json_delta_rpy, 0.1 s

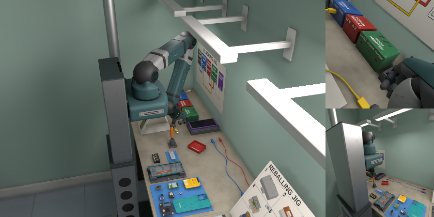R 267 205 44, -12 17 -98, 91 40 -4, 20, tips 17 23 107, 17 71 108, 6 43 74. Base. Camera -139 -1260 1095, 18 83 -52, 97 -23 -3

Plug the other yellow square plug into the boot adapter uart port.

{"arm": {"position": {"x": -4.1, "y": 6.5, "z": -8.6}, "rotation": {"roll": 0.2, "pitch": -0.7, "yaw": 1.8}, "grip": 0.21}}
